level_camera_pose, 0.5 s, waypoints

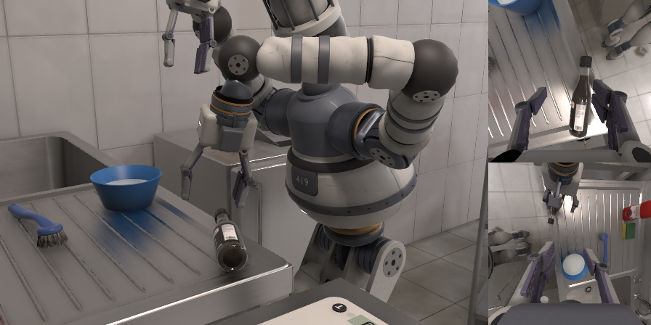R -104 81 970, -11 95 -29, -86 -23 -45, 52. L -54 287 839, -21 96 19, 96 17 23, 78. Camera 379, 0 27 96, 100 1 0
R474520492489595471414477455052 L486572460479596519596517523078

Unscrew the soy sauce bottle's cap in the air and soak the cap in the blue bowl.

L492575455504595470599500513078
